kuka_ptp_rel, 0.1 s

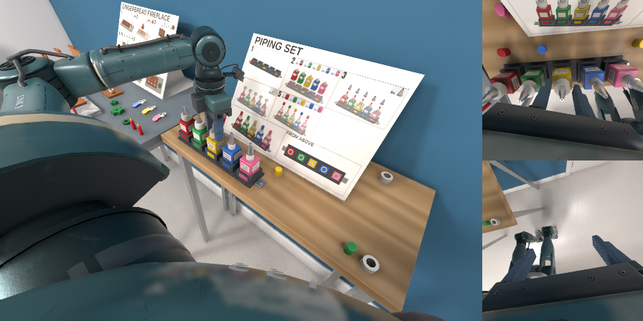R joints 120 80 -84 127 -63 114 -127, 287 -326 242, 0 0 -100, 0 -100 0, 110. L joints 69 82 -64 112 89 -97 13, 375 404 90, -2 1 -100, -30 -96 0, 40. Torso joints 367. Base. Camera 90 54 436, 52 47 -72, 67 -75 0

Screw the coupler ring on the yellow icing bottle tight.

L: PTP_REL {A1 -0.23, A2 -0.09, A3 0.28, A4 -0.06, A5 -0.03, A6 -0.15, A7 -8.67}
L: GRIP(25.8)
